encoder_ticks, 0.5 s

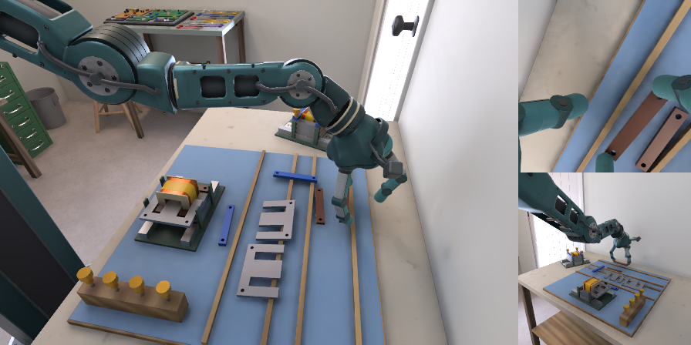R joints -14 50 41 -18 -37 -158, 738 130 70, 26 0 -97, -96 -1 -26, 75, tips 0 -25 148, 47 27 153, -51 29 152. Torso joints 667. Base. Camera 665 -288 455, -21 74 -64, 97 25 -3
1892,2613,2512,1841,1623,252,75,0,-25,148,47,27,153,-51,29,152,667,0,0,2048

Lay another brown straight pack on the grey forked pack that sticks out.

1892,2612,2520,1844,1616,249,60,0,-25,148,14,8,144,-18,10,146,723,0,0,2048
